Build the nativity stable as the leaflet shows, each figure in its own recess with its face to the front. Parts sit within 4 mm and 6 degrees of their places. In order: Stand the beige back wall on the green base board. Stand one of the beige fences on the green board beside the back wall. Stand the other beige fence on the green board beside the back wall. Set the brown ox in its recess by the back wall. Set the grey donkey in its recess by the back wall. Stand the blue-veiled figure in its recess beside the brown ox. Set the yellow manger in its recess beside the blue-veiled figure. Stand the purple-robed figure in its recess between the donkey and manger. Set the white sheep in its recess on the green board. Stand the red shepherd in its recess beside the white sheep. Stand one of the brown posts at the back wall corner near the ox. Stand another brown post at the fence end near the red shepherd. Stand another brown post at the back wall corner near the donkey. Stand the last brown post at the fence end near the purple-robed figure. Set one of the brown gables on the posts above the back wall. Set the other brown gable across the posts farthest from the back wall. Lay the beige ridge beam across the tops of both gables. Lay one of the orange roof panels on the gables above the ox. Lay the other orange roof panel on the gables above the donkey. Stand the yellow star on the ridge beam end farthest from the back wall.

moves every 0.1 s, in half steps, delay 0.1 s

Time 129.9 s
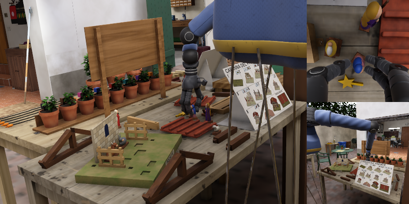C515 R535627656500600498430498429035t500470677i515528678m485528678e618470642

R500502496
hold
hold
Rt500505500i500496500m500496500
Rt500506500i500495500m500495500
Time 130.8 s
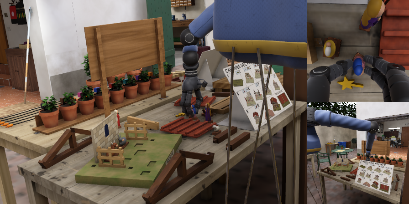C515 R535628656499600498430498429023t500477677i515522678m485523678e617471642

Rt500501500i500499500m500495500
Rt500504498i500498499m500498499
Rt500510496i500493497m500494497
Rt500514494i500490496m500491496
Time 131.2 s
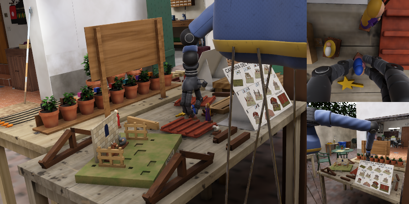C515 R535628656499600498430498429017t500480677i515520678m485520678e617471642

R500494498t500511496i500492498m500492498
R500486498i500492498m500492498
R500476498m500492497
R500468498
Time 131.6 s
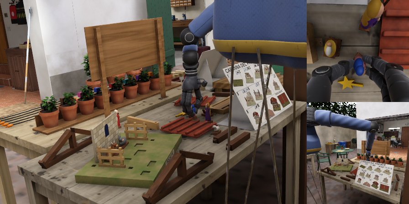C515 R535626656499600498430498429016t500481676i515520678m485519678e618470642

R500464498t500511496m500491497
R500474498t500512495i500490496
Rt500514494i500489496m500489496
hold
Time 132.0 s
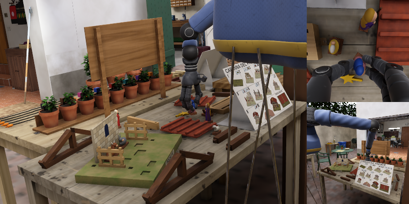C515 R535622656499600498430498429015t500482676i515519678m485519678e620468642

hold
R491480483500490500500
R482464465500478500500
R466456444502464500500e476476502
